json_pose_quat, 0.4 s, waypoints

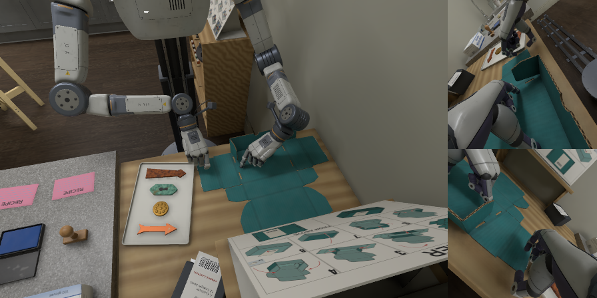R 424 35 16, 12 2 -99, 97 18 12, 26, tips 16 19 107, 16 75 108, 7 44 74, -10 40 66, -22 39 59. L 458 232 12, 1 1 -100, -21 98 1, 73, tips 15 12 122, 15 -107 123, 6 -43 74, -10 -41 66, -22 -40 59. Base. Camera 899 -7 747, -57 15 -81, 23 97 2
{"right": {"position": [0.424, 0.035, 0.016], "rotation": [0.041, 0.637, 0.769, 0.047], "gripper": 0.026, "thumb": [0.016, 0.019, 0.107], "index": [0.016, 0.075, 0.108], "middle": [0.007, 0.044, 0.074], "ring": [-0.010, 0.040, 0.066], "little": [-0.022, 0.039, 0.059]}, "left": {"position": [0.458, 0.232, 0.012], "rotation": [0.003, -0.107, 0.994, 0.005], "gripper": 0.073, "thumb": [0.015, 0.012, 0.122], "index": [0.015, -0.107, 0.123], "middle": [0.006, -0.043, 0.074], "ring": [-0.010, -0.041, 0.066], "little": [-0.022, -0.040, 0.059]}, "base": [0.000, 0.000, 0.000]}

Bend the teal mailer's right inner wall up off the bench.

{"right": {"position": [0.432, 0.032, -0.004], "rotation": [0.037, 0.637, 0.769, 0.047], "little": [-0.021, 0.039, 0.059]}, "left": {"position": [0.457, 0.231, -0.004], "rotation": [-0.005, -0.110, 0.993, 0.030], "gripper": 0.058, "thumb": [0.015, 0.008, 0.123], "index": [0.014, -0.105, 0.124], "middle": [0.006, -0.043, 0.073], "ring": [-0.010, -0.041, 0.065], "little": [-0.021, -0.040, 0.059]}}
